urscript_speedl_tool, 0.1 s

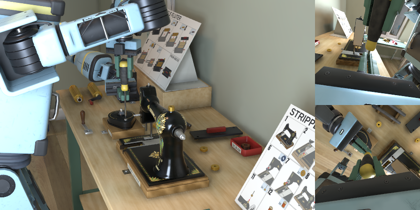R -116 468 1550, 0 100 0, 94 0 -34, 31. L -117 553 1550, 22 6 -97, -98 0 -22, 6. Base. Camera 696, 0 35 94, 100 0 0

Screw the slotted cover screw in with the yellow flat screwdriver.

speedl(in_tool([0.005, 0.000, 0.001, -0.01, -0.03, 2.09]), a=5) # right
rq_move(255) # right
speedl(in_tool([0.000, 0.000, 0.000, 0.00, 0.00, 0.00]), a=5) # left
rq_move(239) # left
set_base([0.000, 0.000, 0.00])
